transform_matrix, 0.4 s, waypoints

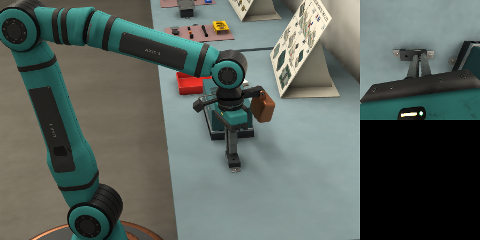R 395 -244 33, 0 0 -100, 9 100 0, 8. Base. Camera -269 -1447 782, 36 83 -43, 91 -42 -5
matrix: -0.996 0.092 0.004 0.395 0.092 0.996 -0.001 -0.244 -0.004 -0.001 -1.000 0.033; gripper: 0.008
base: 0.000 0.000 0.000

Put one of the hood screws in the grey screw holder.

matrix: -0.996 0.092 0.004 0.396 0.092 0.996 -0.001 -0.244 -0.004 -0.001 -1.000 0.029; gripper: 0.000
